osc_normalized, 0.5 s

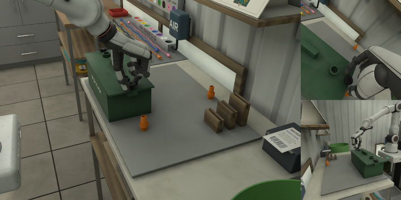R 555 48 160, -1 0 -100, 99 14 -1, 10, tips 5 44 177, 38 89 179, 9 63 99, -14 58 89, -31 58 80. Base. Camera 321 -763 612, 30 80 -52, 94 -35 0

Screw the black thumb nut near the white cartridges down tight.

[0.000, 0.002, 0.001, 0.000, 0.000, 0.000, 1.00, 0.069, 0.064, -0.003, -0.038, -0.074, -0.018, 0.000, 0.000, 0.000, 0.000, 0.000, 0.000, 0.000, 0.000, 0.000, 0.000, 0.000, 0.000]
